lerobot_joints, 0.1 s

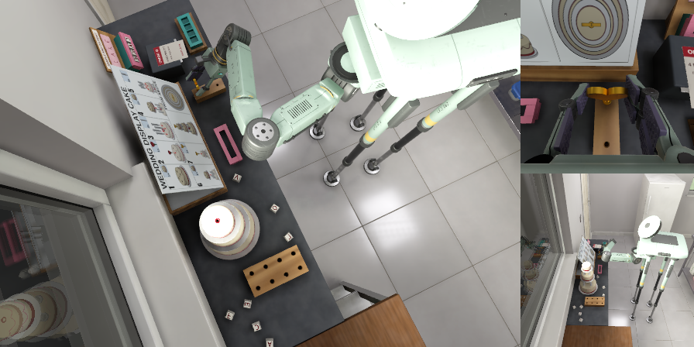R joints -32 105 90 132 120 95 -111, 689 -169 95, 68 13 -73, 19 -98 0, 52. Torso joints 619. Base. Camera 610 451 1287, -5 -21 -98, -97 25 0
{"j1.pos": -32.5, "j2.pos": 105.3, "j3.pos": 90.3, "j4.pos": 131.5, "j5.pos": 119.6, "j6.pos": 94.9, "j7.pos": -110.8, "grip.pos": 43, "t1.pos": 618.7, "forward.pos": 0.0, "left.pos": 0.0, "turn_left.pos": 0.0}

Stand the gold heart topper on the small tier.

{"j1.pos": -35.4, "j2.pos": 108.3, "j3.pos": 82.6, "j4.pos": 130.7, "j5.pos": 113.0, "j6.pos": 96.2, "j7.pos": -106.4, "grip.pos": 35, "t1.pos": 618.7, "forward.pos": 0.1, "left.pos": -0.1, "turn_left.pos": 0.0}
